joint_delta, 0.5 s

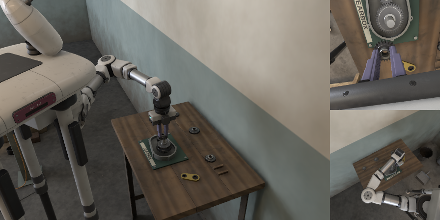R joints -18 101 83 126 77 89 15, 505 -273 158, 0 1 -100, 83 -55 0, 19. Torso joints 670. Base. Camera -413 -872 976, 71 45 -53, 52 -85 -3

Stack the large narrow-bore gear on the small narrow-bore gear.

R386471513475530514663481 T501 B500500500
